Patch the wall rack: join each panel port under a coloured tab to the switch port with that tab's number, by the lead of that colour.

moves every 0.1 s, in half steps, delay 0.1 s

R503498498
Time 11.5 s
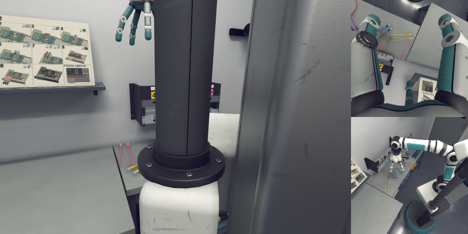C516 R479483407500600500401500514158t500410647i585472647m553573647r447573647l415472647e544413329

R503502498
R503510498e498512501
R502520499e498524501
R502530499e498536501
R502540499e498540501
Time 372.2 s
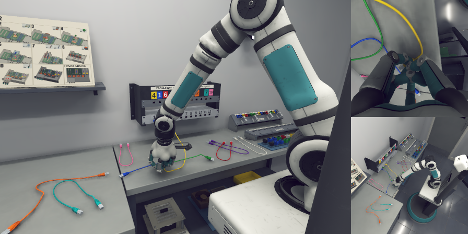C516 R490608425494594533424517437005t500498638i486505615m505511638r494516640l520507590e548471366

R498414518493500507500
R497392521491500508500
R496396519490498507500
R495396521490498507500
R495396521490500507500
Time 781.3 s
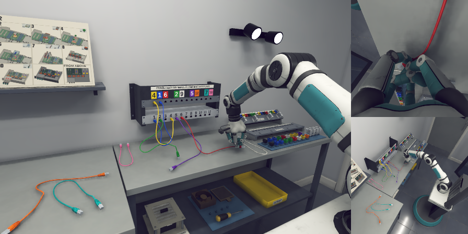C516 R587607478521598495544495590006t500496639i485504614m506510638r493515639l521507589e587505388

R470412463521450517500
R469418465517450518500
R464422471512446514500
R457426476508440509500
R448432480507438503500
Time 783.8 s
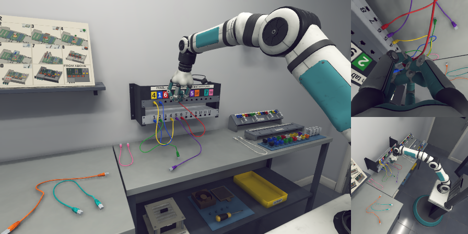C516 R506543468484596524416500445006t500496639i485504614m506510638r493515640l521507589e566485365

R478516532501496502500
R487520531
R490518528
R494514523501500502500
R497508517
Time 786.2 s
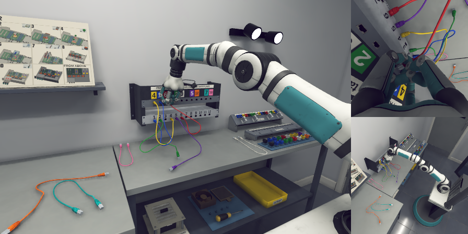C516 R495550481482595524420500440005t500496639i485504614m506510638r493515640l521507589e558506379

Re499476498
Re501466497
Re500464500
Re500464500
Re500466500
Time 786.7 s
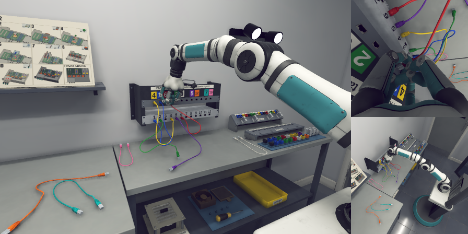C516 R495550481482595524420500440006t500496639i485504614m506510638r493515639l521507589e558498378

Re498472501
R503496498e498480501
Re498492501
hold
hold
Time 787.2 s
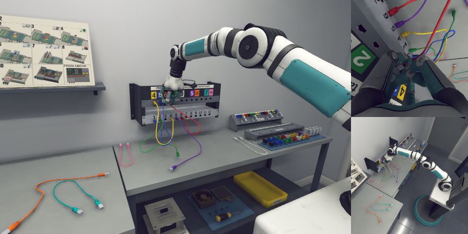C516 R495550481482595524420500440005t500496639i485504614m506510638r493515640l521507589e558491378

hold
R501496502502498499500
R501498504
R500500507502498499500
R500500507502498499500
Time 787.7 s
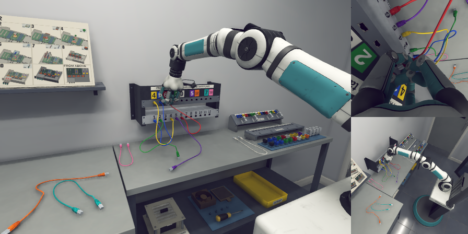C516 R495550481483595525420501439005t500497639i485504614m506510638r493515640l521507589e558492378

R500498507502498499500
R501498504502498499500
R502498503
R502496503
R502498503
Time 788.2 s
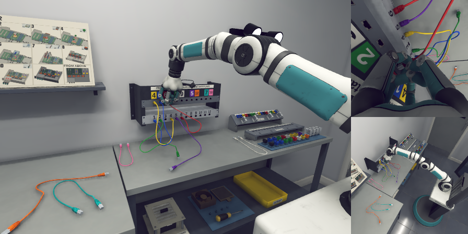C516 R494550484483595526422503438006t500496639i485504614m506510638r493515639l521507589e557495380

R502500503
R504500502
R506500501
R506500501
R506502501
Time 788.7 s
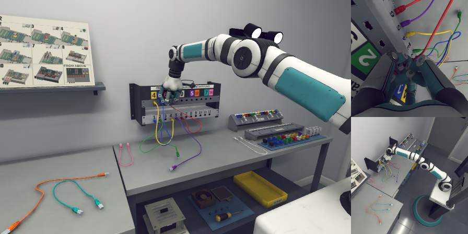C516 R494551484483595526422503438005t500496638i485504614m506510638r494516640l521507589e557497381

R506500501
R507500500
R507498500
R507498500
R507498500
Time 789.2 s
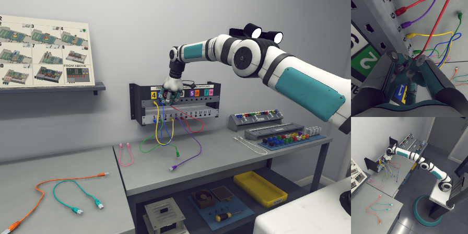C516 R495551485483595526422503438005t500497638i485504614m506510638r495516640l521507589e557497381

R504498499500504500500
R503498498500506500500
R501498497500506500500
R499498498500506500500t500516485
R499498498500508500500
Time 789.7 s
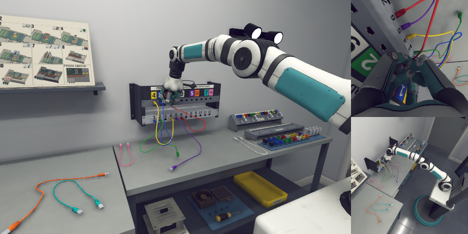C516 R495551485485595526419503441006t500496638i485504614m507509638r495517640l521507589e557498381

R497498499500508500500
R497498499500508500500t500515486
R497498499501508502500
R496498501501510502500
R496496501501510502500
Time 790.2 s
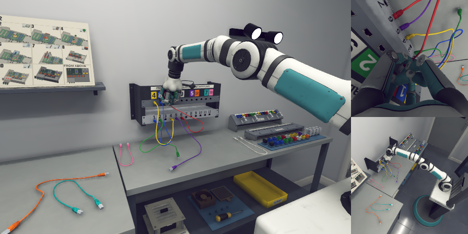C516 R495551485487595527415503447005t500497638i485504614m507509638r495517640l521507589e556499381

R496496501501508502500
R496496501500508500500
R496498501500508500500
R496498501501506502500
hold
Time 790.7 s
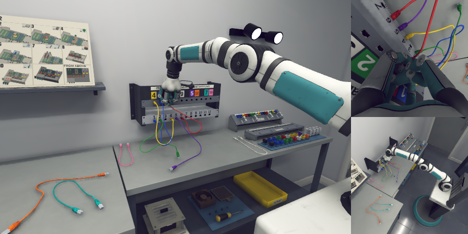C516 R494551485489596527412503453006t500495638i485504614m508508638r497516639l521507589e555500381

hold
hold
hold
hold
hold
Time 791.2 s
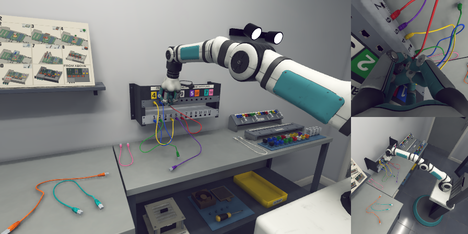C516 R494551485489595528411503454006t500495638i485504614m508508639r497516639l521507589e555500381

hold
hold
hold
hold
hold
hold
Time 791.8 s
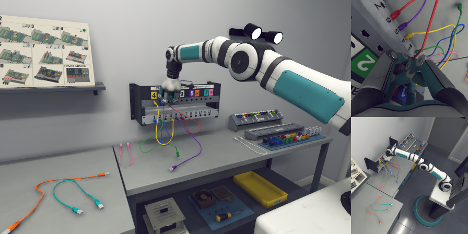C516 R494551485489595528411503454005t500496638i485504614m509508639r497516639l521507589e555500381

hold
hold
hold
hold
hold
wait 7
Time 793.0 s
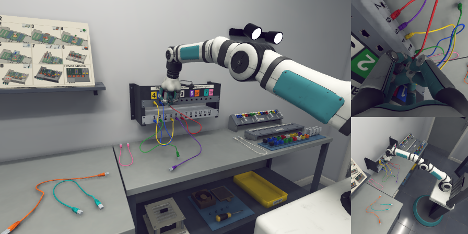C516 R494551485489595528411503454006t500495638i485504614m509508639r497516639l521507589e555500381

hold
hold
hold
hold
hold
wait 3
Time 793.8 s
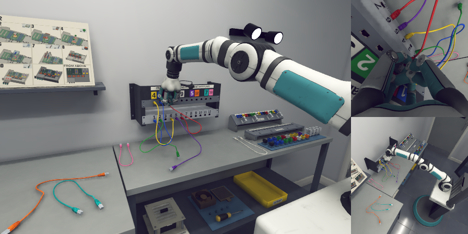C516 R494551485488595528411503454006t500495638i485504614m509508639r497516639l521507589e555500381

hold
hold
hold
hold
hold
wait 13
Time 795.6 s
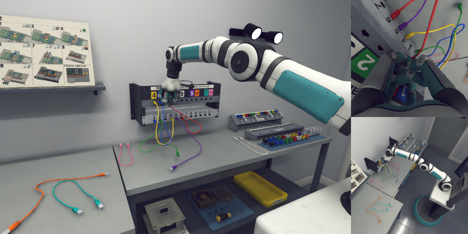C516 R494551485488595528411503454006t500495638i485504614m509508639r497516639l521507589e555500381

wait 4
R500496500502504499500
R501496497502506499500
R501498497502508499500
R502498499502508499500
R502498499502508499500
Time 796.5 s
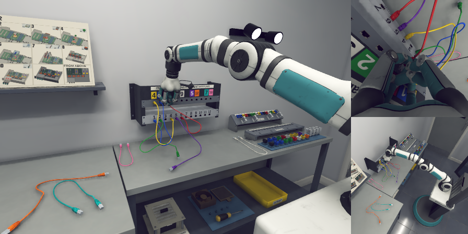C516 R494551484490595529410504457005t500496638i485504614m509508639r497516639l521507589e554499380

R499498498500508500500
R499496498500508500500m493492493r498488495
R499496498500506500500m493493493
R499496498500506500500r497491497
R497496499501506502500
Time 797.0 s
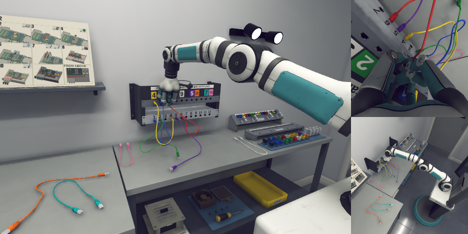C516 R493551484493595529407505463004t500495639i485504614m509508638r498514637l521507589e553500380

R497496499501506502500
R497494499
R498494501
R497494502
hold
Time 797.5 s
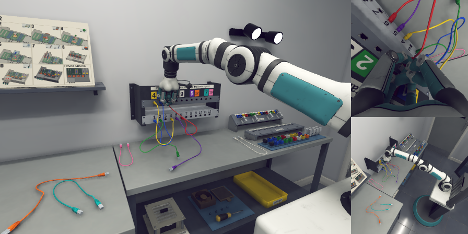C516 R493551484494595529406504466004t500496639i485504614m509508638r498514637l521507589e552502381

R497492502
hold
hold
hold
hold
hold
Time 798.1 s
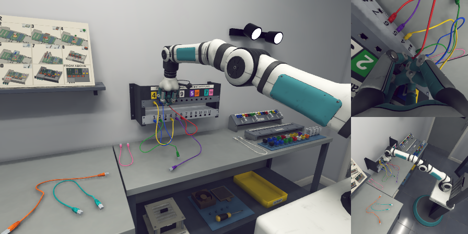C516 R493551484494595529406505467004t500496638i485504614m509508638r498514637l521507589e552503381

hold
R498494501
R502494499
R502494496500500500500
R504496495
R506496494
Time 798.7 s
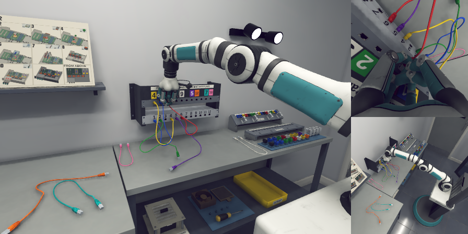C516 R493551484494595529406505467004t500496639i485504614m509508638r498514637l521507589e552501380

R506496491
R506496491
R506498491
R507498493
R507498493501498502500
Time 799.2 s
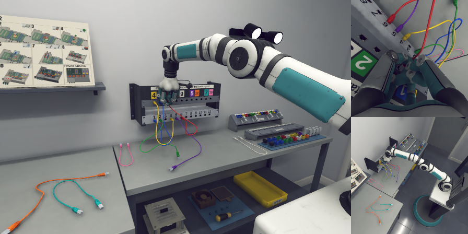C516 R493551482494595529406505467004t500497638i485504614m509509638r497514638l521507589e553497379

R508498494499492506500
R508498497497484509500
R510498500495476511500
R508498502496474512500
R507498500497484509500
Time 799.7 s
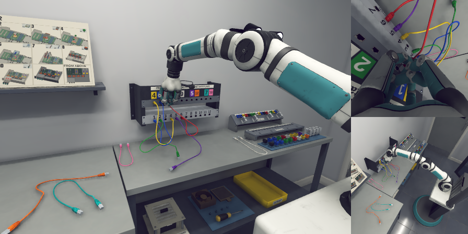C516 R494551481486595526410499456004t500496638i485504614m508509638r497515638l521507589e557493378

hold
hold
hold
hold
hold
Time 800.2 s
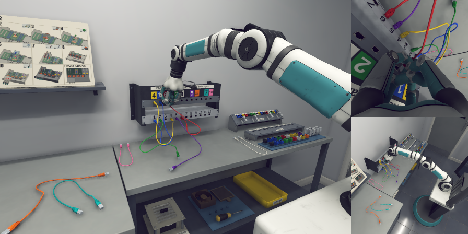C516 R495551482481595524413495450004t500496638i485504614m508509638r497514638l521507589e559492378

hold
hold
R510508500505508497500
R518518505512516492500
R522522507513520491500
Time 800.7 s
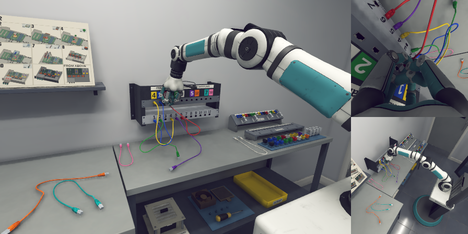C516 R495552482482595525412496452004t500497638i485504614m508509638r497515638l521507589e559491378

R522522507513522491500
R522524507513524491500
R520522508513522491500
R514516510509516492500
R508510509504510495500
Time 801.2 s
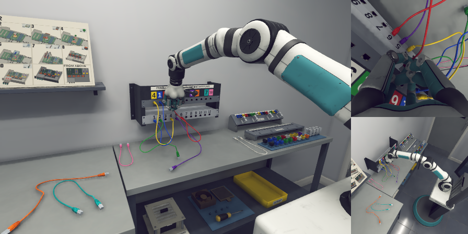C516 R500558484495592538405508469004t500497638i485504614m508509638r497515638l521507589e557488375

R504504509
R501500509502502499500
R500498510
R497496509
R500498507
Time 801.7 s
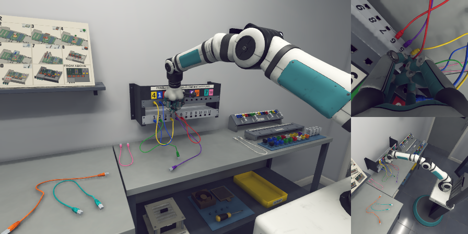C516 R501560488501591541404512476004t500496638i485504614m508509638r497515638l521507589e556492377

R500496507
hold
R501492504
R501490504
R501488504
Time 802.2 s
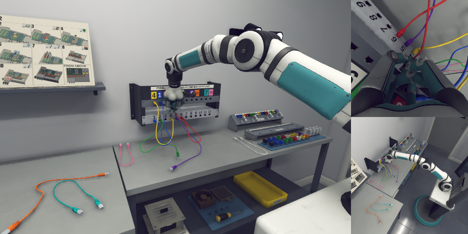C516 R500560488500591541404512474003t500497638i485504614m508509638r498514638l521507589e555493377

R502486503m494493494
R502484503
R502484503
R502486503
hold
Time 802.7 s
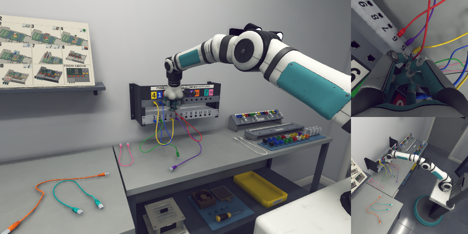C516 R500559488501591541404513474004t500497638i485504614m509509638r498514638l521507589e555493377

R503498498500500500500r498491497
Rm495494495r498492497
hold
hold
hold
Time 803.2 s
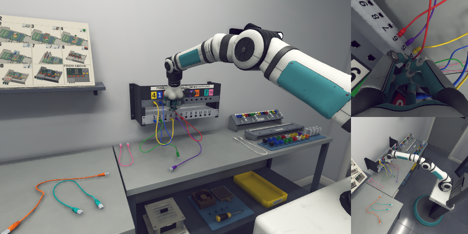C516 R500559488501591542404513474004t500497638i485504614m509509638r498514638l521507589e555492377

R503492501498504501500
R502488503497504502500
R501486504
R502484503r498492497
Rm495495495
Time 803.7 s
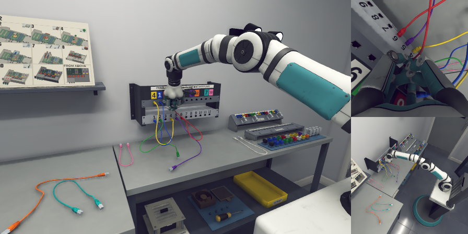C516 R500558488501592540404512474004t500497638i485504614m509509638r498515639l521507589e555494378

Rm495494496
R501496502
R503500501
R504500495
R508500490
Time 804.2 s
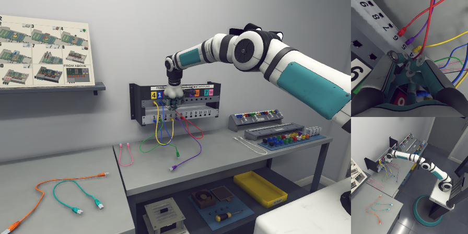C516 R500558488500591541404512474004t500497638i485504614m509509638r498515639l521507589e555493377

R510500483
R511496481
R505490479500496500500
R499486481499490498500r499492497
R493480483499484498500
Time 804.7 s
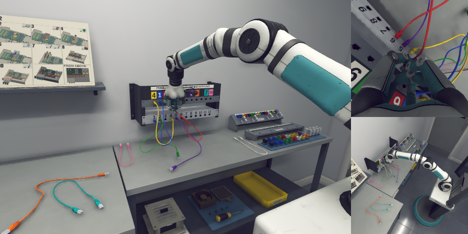C516 R501557484500592540404512473004t500498637i485504614m508510638r497515639l521507589e557488374

R487478485498478497500t500514486
R485472486499474496500
R484472487499474496500
R485474488499478496500
R487480492499482498500
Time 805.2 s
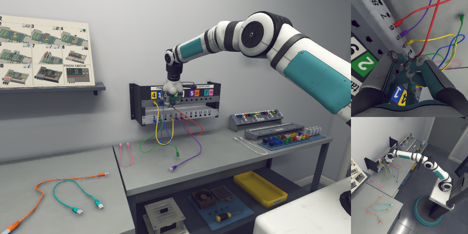C516 R497551481495592539413515454004t500498637i485504614m508510638r497515639l521507589e557484372

R493488497499488498500
R498494504500496500500
hold
hold
hold
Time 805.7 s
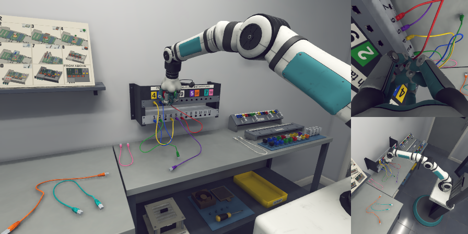C516 R495550481493592538416516448004t500498637i485504614m508510638r497515639l521507589e557486372

hold
hold
hold
hold
hold
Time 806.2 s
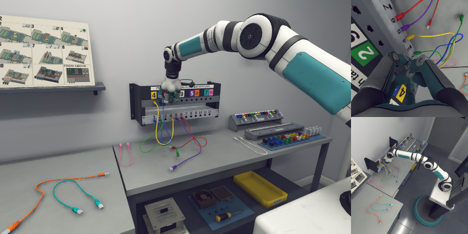C516 R495549481493592538416515448001t500501635i485504614m508509638r495512639l521507589e557485372

hold
hold
hold
hold
hold
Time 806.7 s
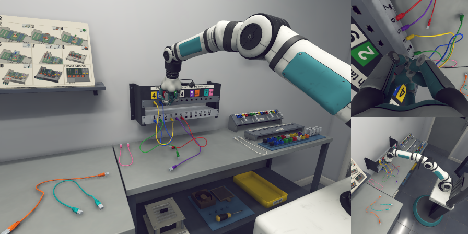C516 R495549481493592538416515448002t500501635i485504614m508509638r495512639l521507589e557485372

hold
R511482478
R519468453
R516466431495504503500
R509476421490508507500
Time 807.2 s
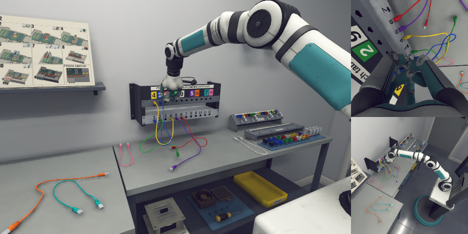C516 R497546477493592538416516448001t500501635i485504614m508509638r495512639l521507589e559479368

R502484417490512510500
R497488413488512511500
R495490411488512511500
R497490417488512511500
R499492448
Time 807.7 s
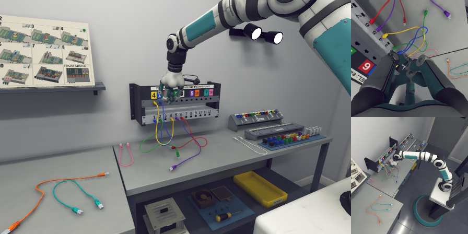C516 R496542452488595530410503457001t500501635i485504614m508509638r495512639l521507589e565466355

R502496482497502502500
hold
R503498501
hold
hold
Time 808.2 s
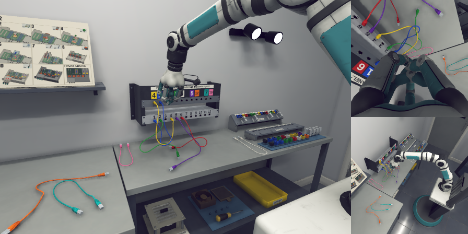C516 R496542447487595528409500458002t500501634i485504614m508509638r495512639l521507589e567463351

hold
R529510514497500499500t500499496i512496516m494494496r503491495l488496530
R555524528496500501500t500491499i567479539m497497495r501494494l438479563
R568530533494500502500t500488499i624460514m499501495r499498494l374459543
R566530530t500490497m502506496r496504496
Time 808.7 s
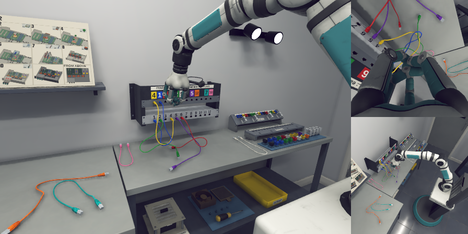C516 R503545451487596526409499458008t500485641i498496634m507508637r494509637l508504623e568463353

R565530528496500501500t500495493i587474481m504505496r496505496
R560526527496500501500t500493498m504506499r496506499
R540516519t500496498i511497491l487496491
Rm501501500l490496492
Rl492497493
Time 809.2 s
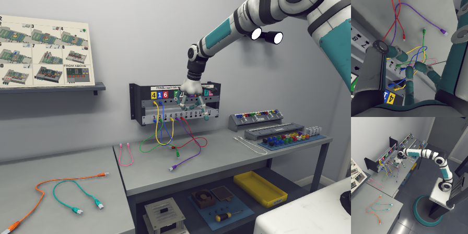C516 R516552458486596522409497459021t500481633i610464631m511515633r489514633l395466636e572465357

hold
hold
hold
Ri496501503l504501503
Ri486505511l517506513
Ri486505511l518506513
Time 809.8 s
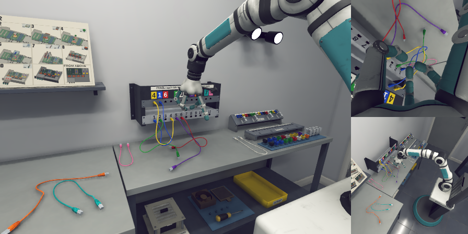C516 R516552458486596523409497459022t500481632i612464630m511515633r489515633l388464630e572465357

Ri487504509l518506512
Rl519506510
Rl520506508
Rl520506507
Rl520507505
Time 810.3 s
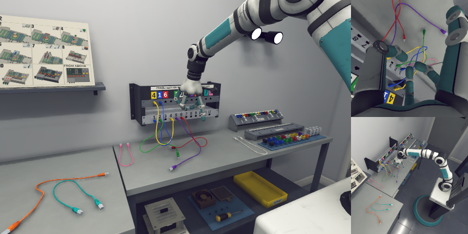C516 R516552458486596523409497459022t500481632i596469641m511515633r489515633l419473648e572465357

Rl520507504
Rl521507502
Rl521507501
Rl521507499
Ri494502503l520507498
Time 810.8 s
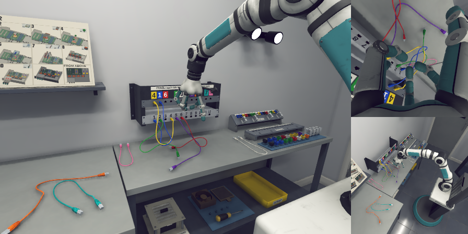C516 R516552458486596523409497459022t500481632i596469642m511515633r489515633l446483653e572465357

Ri490503504l520506496
Ri480507508l520506495
Ri480507507l519506494
Ri480507506l518506492
Ri480507504l518506491
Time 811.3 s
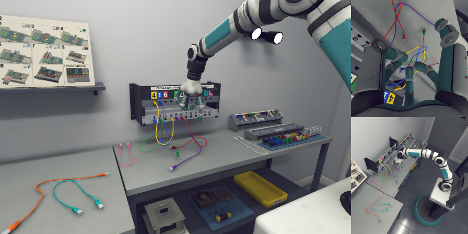C516 R516552458486596523409497459021t500481633i576475649m511515633r489515633l478493647e572465357

Ri479507502l517506490
Ri479506501l516505489
Ri479506499l515505488
Ri480506498l514504487
Ri480507496l513504486
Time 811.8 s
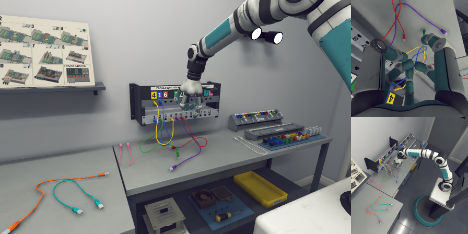C516 R516552458486596523409497459022t500481632i545485652m511515633r489515633l503501631e572465357

Ri481507495l512504485
Ri481506494l511504485
R504500499500498500500i482506492l509503485
R513506501499484496500i482506491l506502488
R522514504500472493500i483505490l503501490
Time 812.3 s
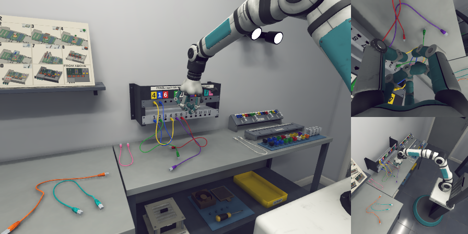C516 R516552458486597522410497457022t500481632i517494644m511515633r489515633l519506610e572465357

R526518506499466491500i484505489l501500492
R525520505499464491500i485505488l500500493
R525518505500464490500i486505487l499500494
R525516505503464491500i487504486l499500494
R525518505503464491500i488504485l499500494
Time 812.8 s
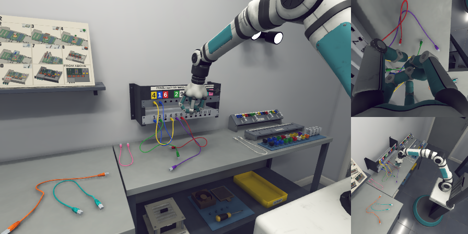C516 R522557460489598518428505431022t500481632i494502627m511515633r489515633l521507598e573466360

R525520505503466491500i489504485
R525520505503466491500i492503486
R525518505504464492500
R525516505506464491500
R525516505507464493500
